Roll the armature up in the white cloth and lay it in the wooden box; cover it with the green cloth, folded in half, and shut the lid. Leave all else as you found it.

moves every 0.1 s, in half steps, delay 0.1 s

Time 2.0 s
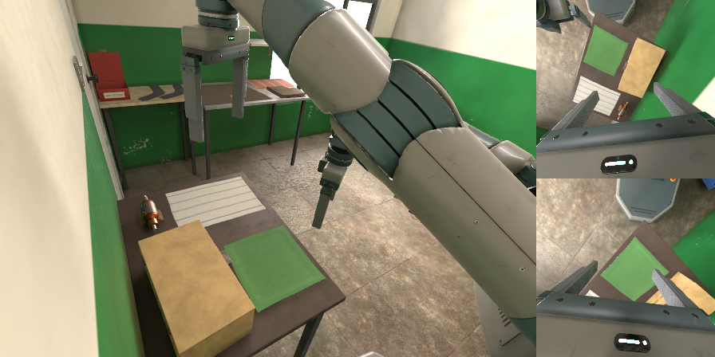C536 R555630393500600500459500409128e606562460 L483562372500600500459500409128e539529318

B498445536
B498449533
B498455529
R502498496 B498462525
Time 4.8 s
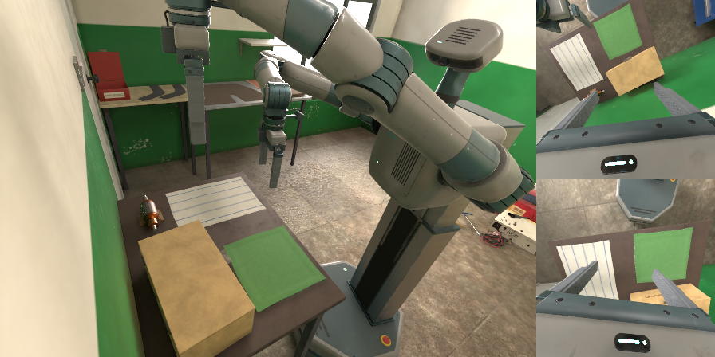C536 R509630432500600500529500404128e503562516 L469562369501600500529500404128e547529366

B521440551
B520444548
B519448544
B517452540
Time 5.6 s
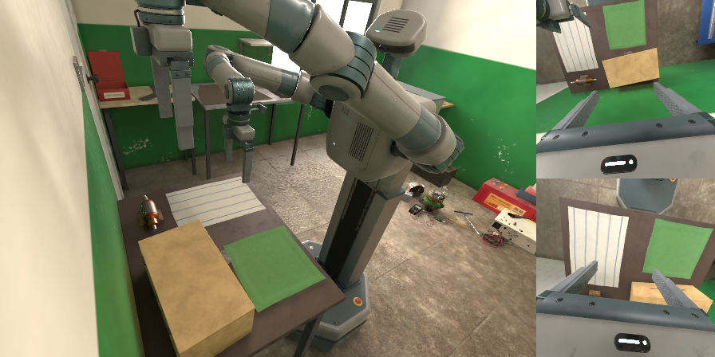C536 R485630434500600500552500414128e458561514 L461562363501600500552500414128e539529379

B506482516
B504488510
B502495504
hold
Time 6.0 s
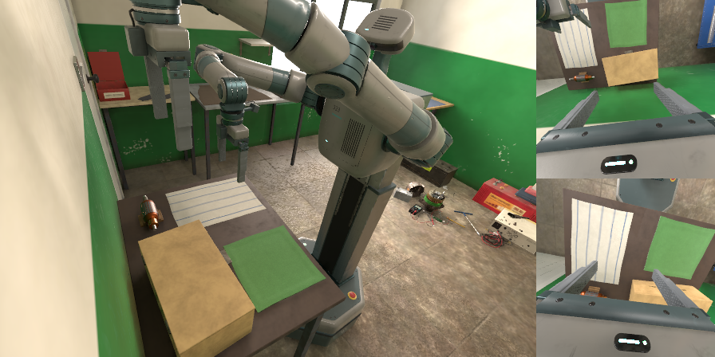C536 R482630434500600500555500416128e453561513 L461562362501600500555500416128e537529380

hold
hold
hold
hold
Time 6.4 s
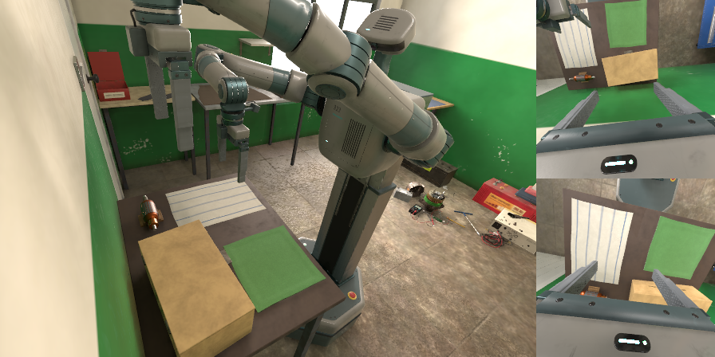C536 R482630433500600500555500416128e453562513 L461562361500600500555500416128e537529380

R492504499500506500500 L508510501500494504500
R484508499498514500493 L516522503501488506488
R472514497498522502500 L526536506503482512500
R462518495498528502500 L529546511505476514500
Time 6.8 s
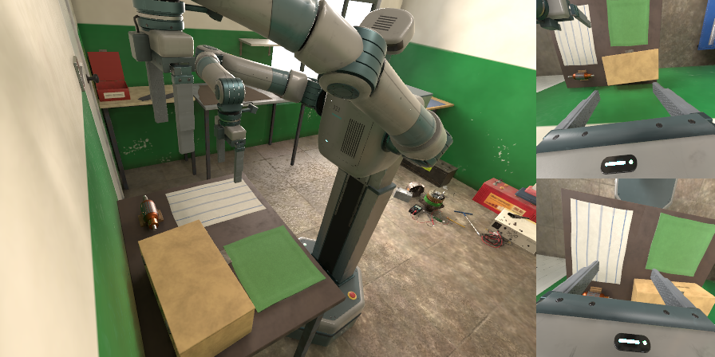C536 R479632433500600499548499413121e452563514 L462566362498600500560501420116e545525369

R454522496498532502495 L529552515505474516489
R444528497496538502500 L529560517504468520500
R434532498496544502500 L530572519506462523500
R424538497494552501494 L536584519508456527489
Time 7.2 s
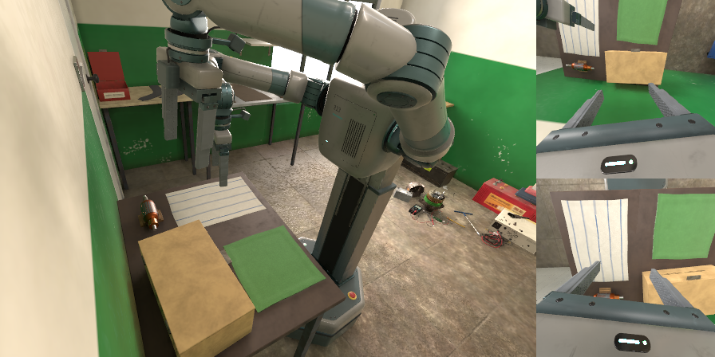C536 R469637433499600498527498404116e452567517 L467577364486599500573510433105e561522353

R416540494494558501500 L540592520507452529500e584500431
R410544494494560503494 L544600520507448531489e579496445
R408546494494562503500 L546600520507446531500e568492460
R408544496494562503494 L544600520509448531489e553492473
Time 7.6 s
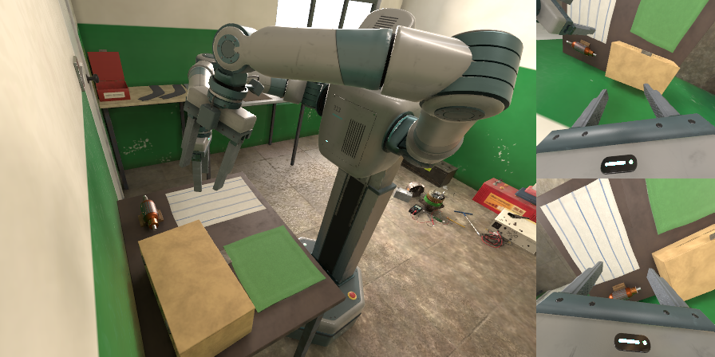C536 R453645432497600495490495401104e451572520 L474595367468595495587527459083e576521342

R410544496494560503500 L542596520509450529500
R414542496494558503494 L543594518508452527489e517496493
R416542496494556503500 L543590518506452527500e500524482
R418540497496554504495 L545590518506452527489e487562461
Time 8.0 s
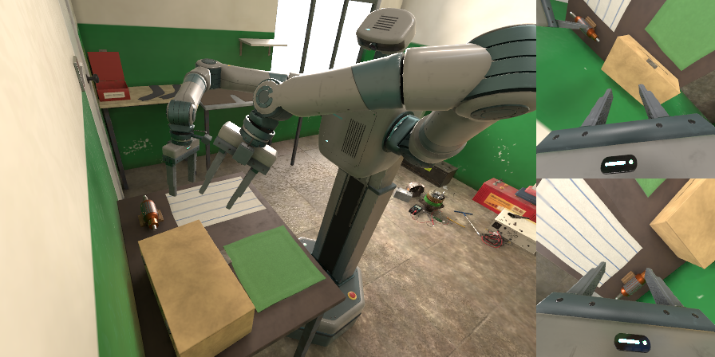C536 R437653431494600493455491411092e451577520 L481612370454588487589545488061e580520340

R414540494496556504500e500522478 L545594516508452527500e473602445
R412542494494558503493e501522472 L543594514507448531489e458612452
R412540494494558503500 L543598512507446533500
R420540497494554503500 L543598514505446533491
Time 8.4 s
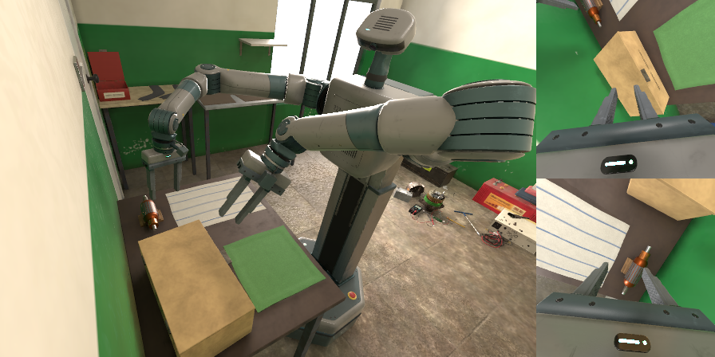C536 R420661430491599493426488433080e451581516 L489630373445580474578560517039e574538332

R438530498496544504500 L537602511503452534500
R458518500496530502500 L529608509499458534500e413634508
R480508498498516502500 L512606499495472534500e422636515
L495598491489484531500e436628518
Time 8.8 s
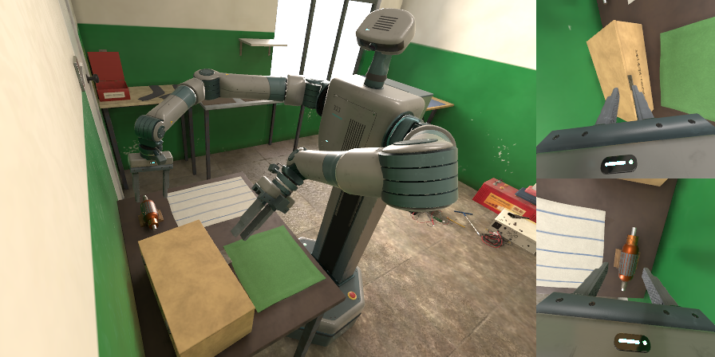C536 R411666430489599493414487451080e451584513 L494649374439568459558574536030e560560333

R500498500 L487574489488494523500
L489550491491498515500
R502496500 L495524493
L500510498498500504500
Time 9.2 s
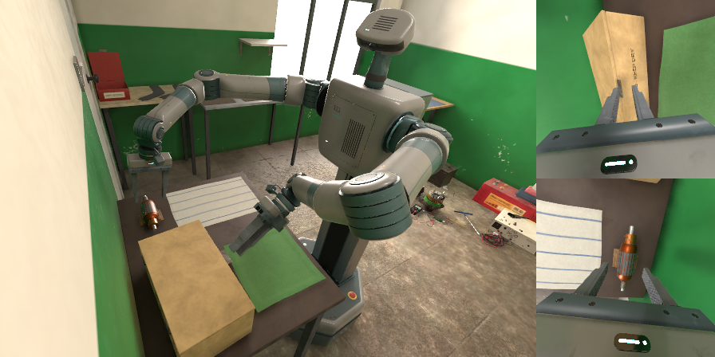C536 R411666430488599493414486452080e451584513 L491660372433558454548581533030e554575335

hold
hold
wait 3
R504496500 L504496500
R506494501
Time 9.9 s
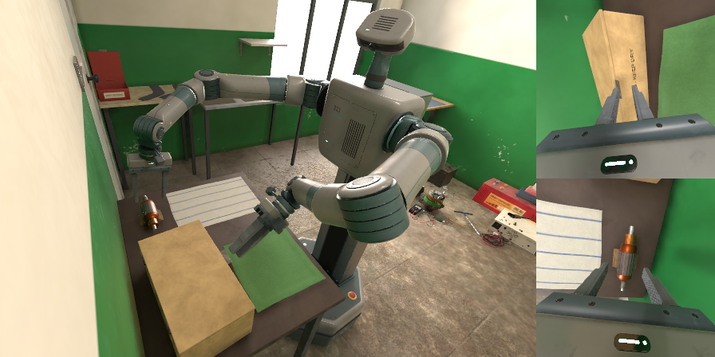C536 R411666430488599493414486452080e451584513 L491661372432557454547582533030e554575335

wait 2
R502498500
hold
L500498498
L495498493
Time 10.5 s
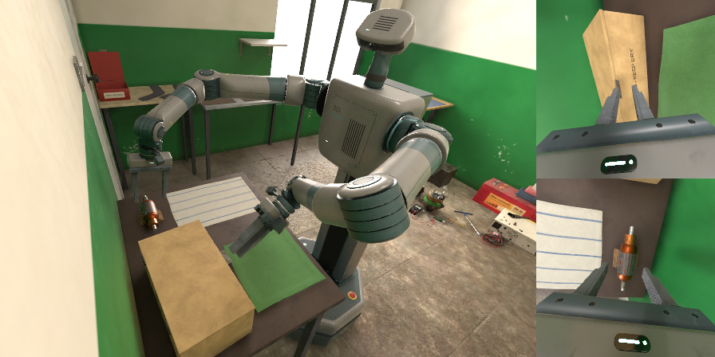C536 R411666430488599493414486452080e451584513 L492661372432557454547582533030e554575335

L485498487
L474496480
L466496475e506486497
L466486475
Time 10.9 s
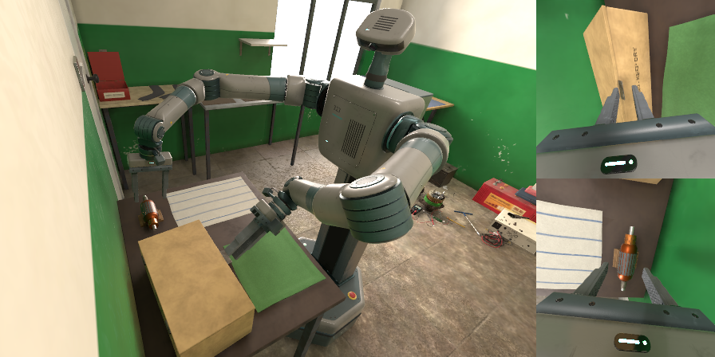C536 R411666430488599493414486452080e451584513 L487660369432557454547582533030e555574334

L474474480498500502500
L481450486498500504500
L487428489495500506500
L483406486495500508500e518436498
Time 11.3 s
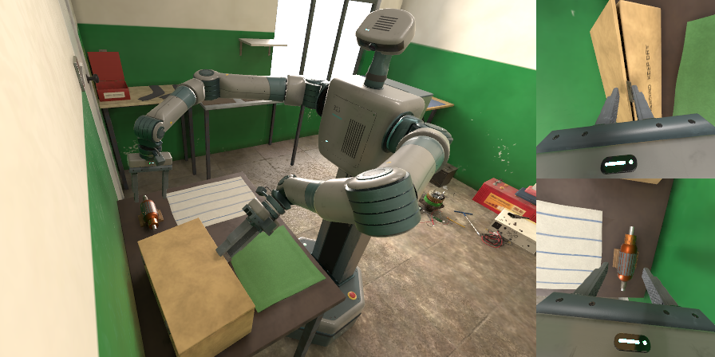C536 R411666430488599493414486452080e451584513 L483653366432556453546583532030e557568333

L478396482495500508500e522426500
L466392475493500509500e524424500
L457394470493500509500
L447400461493500509500
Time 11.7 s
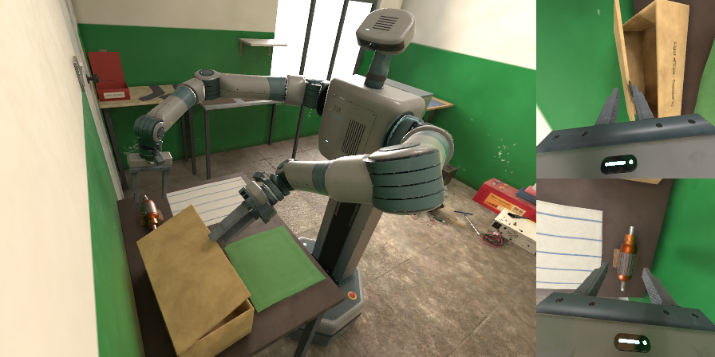C536 R411666430488599493414486452080e451584513 L477635362429550451542586528030e561555333

L440406456493500509500
L432416452493500511500e516464501
L426426447493500511500e508474505
L423436445493500511500e502486504
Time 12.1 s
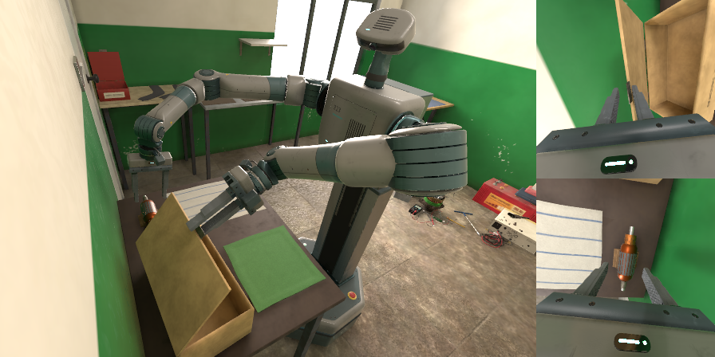C536 R411666430488599493414486452080e451584513 L464619353426544449536590525030e564547334

L423448445493500509500e493498505
L430462450495502510500e490506505
L438474456495502508500
L449486463495502506500
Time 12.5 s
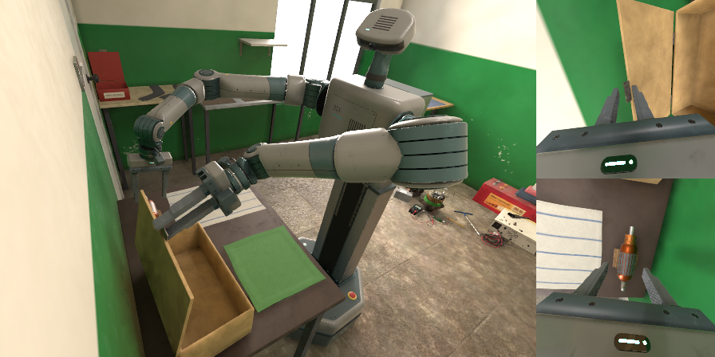C536 R411666430488599493414486452080e451584513 L451612344424538448532592522030e563546335

L458492470
L464494473497500506500
L466494475
L470494477498500504500
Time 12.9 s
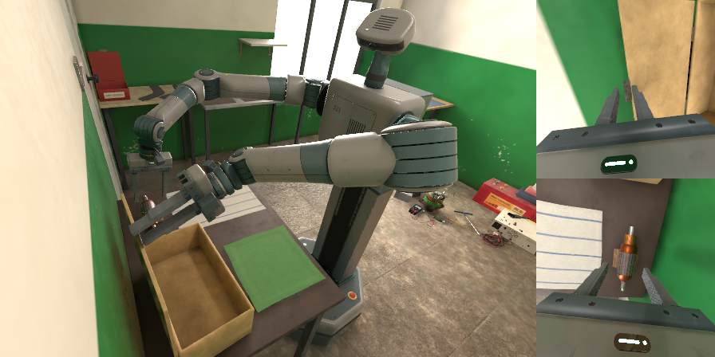C536 R411666430488599493414486452080e451584513 L443611339423536447530593520030e561549335

L476494482498500504500e485512507
L485496489e487508507
hold
hold
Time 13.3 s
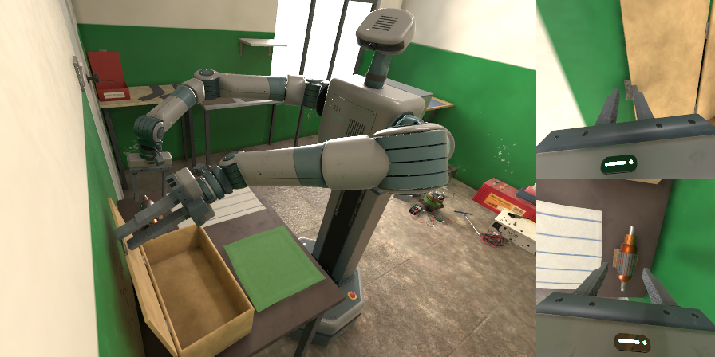C536 R411666430488599493414486452080e451584513 L439611336422534447528594519030e560550336

hold
hold
R498510498502500498500 L512492505
R493524493503498494500 L523484514
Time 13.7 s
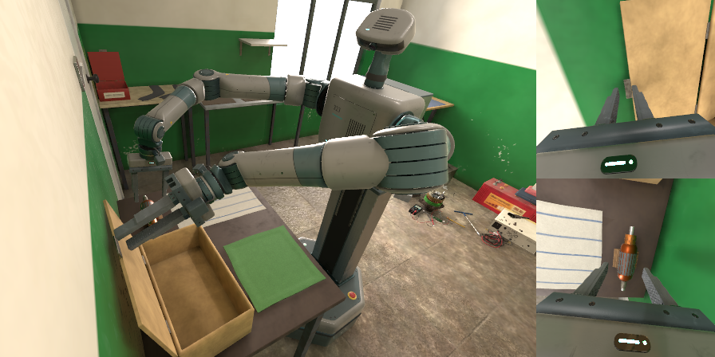C536 R411666430488599494414486452080e451584513 L439610336422534447528594519030e560550336

R487546491505498490500 L545472532502500498500
R485560491505498490500 L564472550505500494500e522462500
R492568495505498492500 L578492567509502485500e522456504
R498564498 L585522580514502475500e513462509
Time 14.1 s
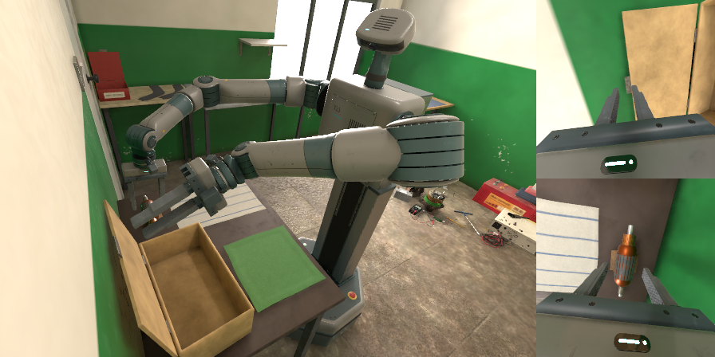C536 R408676428495600496414494450080e452590505 L449607344423538448531593521030e564544335

R502554500502500498500 L584550588519502468500e503474510
R502542500 L582564592521502466500e493482513
R502524500 L580570592523502464500e489486515
R500510502500500500460 L582572592523502462504e484492517
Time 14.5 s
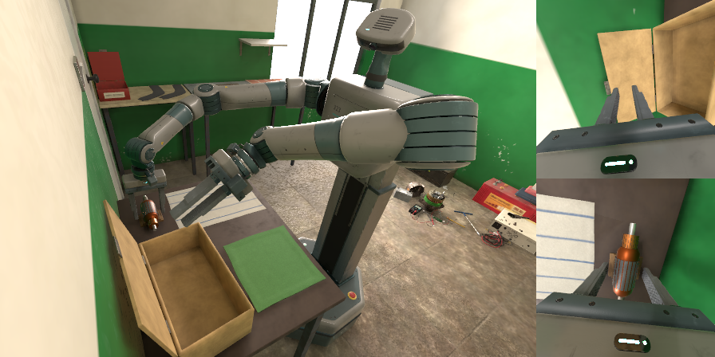C536 R408685428496600498413495450080e453595502 L464617360432558455549581531030e565539337

R502500500500500500460 L584572592523502462500e482496516
R504496498500500502460 L584570594523502462500e478502516
R498496496498500502460 L582570592523502462500e477506514
R498496496498500502460 L582570592523502462506e473514514
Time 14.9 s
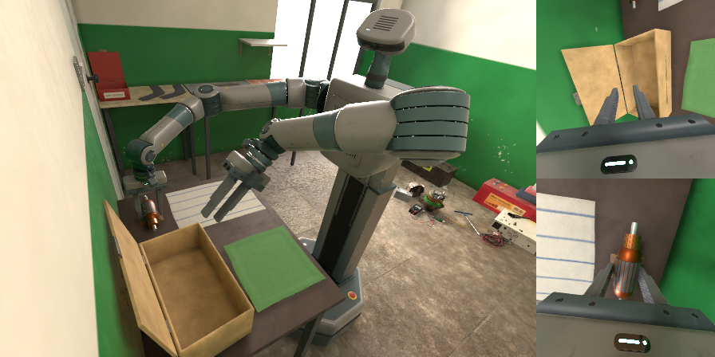C536 R409685429496600498413496450058e453596502 L478629376447577465566563540034e562538340

R498496496498500502460 L586570594523502462500e471518513
R498494496 L586568594525502462500e469524513
R498490496 L586566594525502462500e469530511
R498482496 L586566592525504462500e467536511
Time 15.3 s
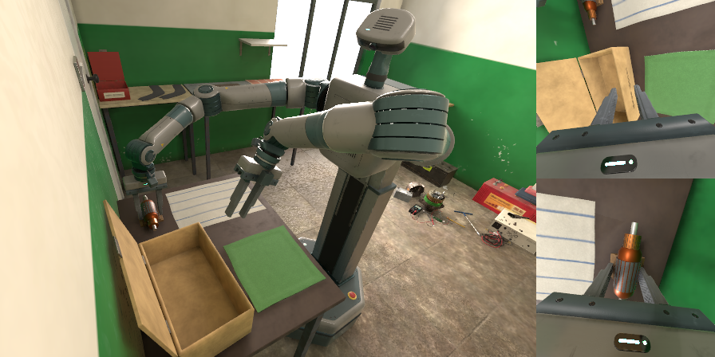C536 R409685429497600498413496450058e453595502 L494642393466592478579540547040e556542343

R498468496 L586564592523504464500
R496456496 L586562592523502464500
R496448496 L582558590521502466500
R500448498500500502460 L577550579521502470500e467552511
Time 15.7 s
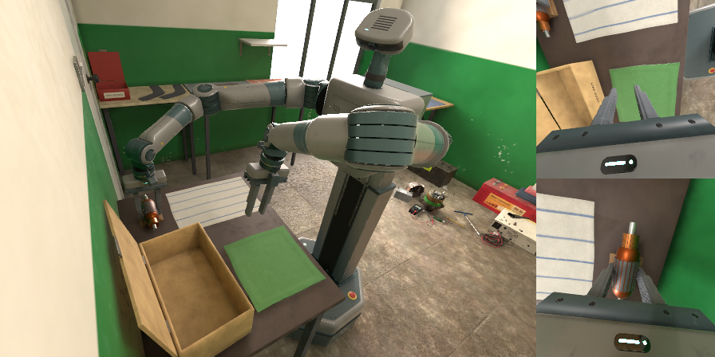C536 R408682429497600498413496450052e452593502 L508653409488599492586515549040e549549345

R504466498500500502490 L561538562516502475500
R504472500500500502490 L543524540512502483500
R504480500498500500490 L522512522
hold
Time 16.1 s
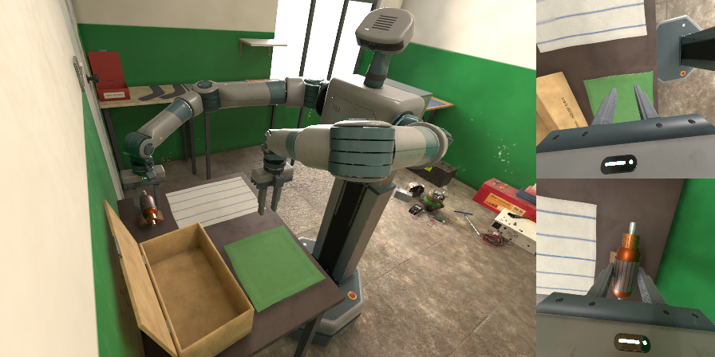C536 R408679429496600497414495450053e452591503 L516659417500600499587501549040e546555347

L506500503
hold
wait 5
R504486498 L506498499
hold
